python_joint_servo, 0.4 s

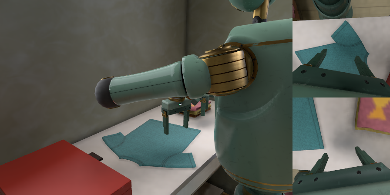R joints 42 57 -49 124 103 -120 78, 377 -268 863, 0 0 -100, 32 -95 0, 86. L joints 83 25 -93 127 110 -111 122, 322 62 904, 0 0 -100, 27 96 0, 89. Torso joints 316. Base. Camera -160 752 1312, 65 -70 -32, -74 -67 -3
right.servo_j([0.736, 0.988, -0.861, 2.172, 1.803, -2.100, 1.357])
right.gripper.move(0.086)
left.servo_j([1.444, 0.441, -1.618, 2.214, 1.915, -1.938, 2.135])
left.gripper.move(0.089)
torso.move(0.316)
base.move(0.000, 0.000, 0.000)

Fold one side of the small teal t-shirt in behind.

right.servo_j([0.725, 0.926, -0.882, 2.168, 1.768, -2.129, 1.122])
right.gripper.move(0.077)
left.servo_j([1.364, 0.452, -1.622, 2.254, 1.853, -1.974, 1.948])
left.gripper.move(0.081)
torso.move(0.314)
